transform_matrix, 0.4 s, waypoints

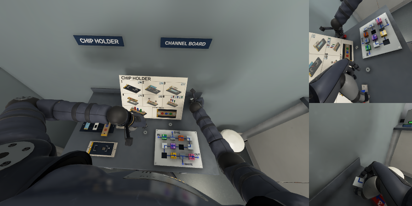R 682 -177 23, 56 32 -76, 49 -87 0, 15, tips 15 26 125, 15 68 126, 6 44 74, -10 40 66, -21 39 60. L 320 158 131, -5 29 -96, -57 78 27, 47, tips 15 -4 124, 15 -89 125, 6 -44 74, -10 -41 66, -22 -39 60. Base. Head 12 54. Camera 121 15 698, 57 12 -81, 21 -98 0
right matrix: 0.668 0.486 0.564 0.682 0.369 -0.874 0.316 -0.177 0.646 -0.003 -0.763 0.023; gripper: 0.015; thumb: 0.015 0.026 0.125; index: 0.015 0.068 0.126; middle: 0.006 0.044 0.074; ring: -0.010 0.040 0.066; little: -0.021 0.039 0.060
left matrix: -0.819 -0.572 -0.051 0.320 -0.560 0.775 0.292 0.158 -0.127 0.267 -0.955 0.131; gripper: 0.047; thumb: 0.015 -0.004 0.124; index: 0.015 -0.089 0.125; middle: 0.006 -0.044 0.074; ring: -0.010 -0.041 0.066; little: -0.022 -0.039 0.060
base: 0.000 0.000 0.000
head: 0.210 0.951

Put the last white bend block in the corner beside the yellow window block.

right matrix: 0.658 0.504 0.559 0.677 0.382 -0.864 0.329 -0.176 0.649 -0.003 -0.761 0.049; gripper: 0.000; thumb: 0.017 0.049 0.117; index: 0.018 0.047 0.119; middle: 0.006 0.044 0.070; ring: -0.010 0.040 0.062; little: -0.020 0.040 0.056
left matrix: -0.819 -0.572 -0.051 0.319 -0.560 0.775 0.292 0.158 -0.127 0.267 -0.955 0.131; little: -0.022 -0.039 0.059
head: 0.209 0.949
